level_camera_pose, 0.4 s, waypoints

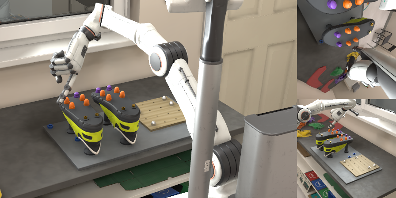R -359 712 1689, -95 32 -2, 24 64 -73, 0, tips 38 119 124, 38 204 138, 8 58 91, -14 54 83, -32 53 77. Base. Camera 981, 2 44 90, 100 -4 0
R410678672405532498524564427000t500500500i500500500m500500500r500500500l500500500 B500500500

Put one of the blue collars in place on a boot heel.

R401697648419555478558568455000
